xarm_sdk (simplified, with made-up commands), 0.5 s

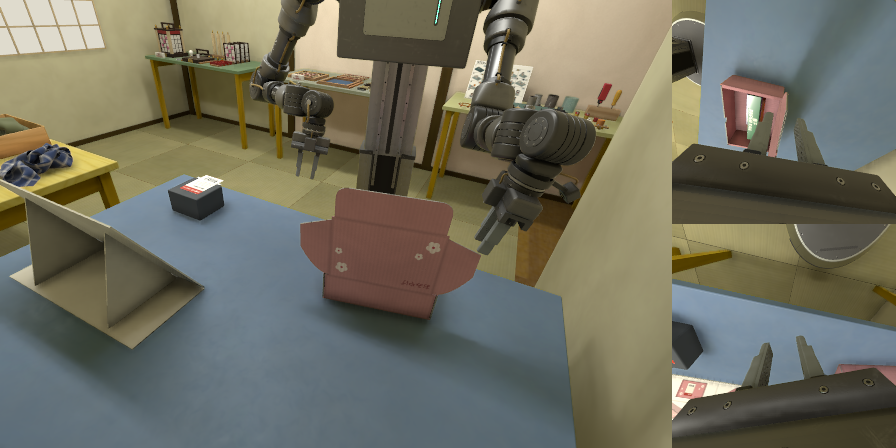R 237 -235 135, 27 -10 -96, -14 98 -14, 34. L 614 213 233, -1 -22 -98, 100 -2 -1, 31. Base. Camera 1165 24 586, -82 -14 -55, -20 98 6
right.set_servo_cartesian([237.3, -235.4, 135.4, -171.6, 14.5, -169.5])
right.set_gripper_position(265)
left.set_servo_cartesian([613.9, 213.2, 232.9, -179.6, 12.5, 89.1])
left.set_gripper_position(236)
base.move(0.0, 0.0, 0.0)

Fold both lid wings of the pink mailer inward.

right.set_servo_cartesian([242.7, -260.9, 139.5, -168.3, 15.5, -147.2])
right.set_gripper_position(242)
left.set_servo_cartesian([612.9, 213.6, 233.6, -180.0, 12.3, 89.1])
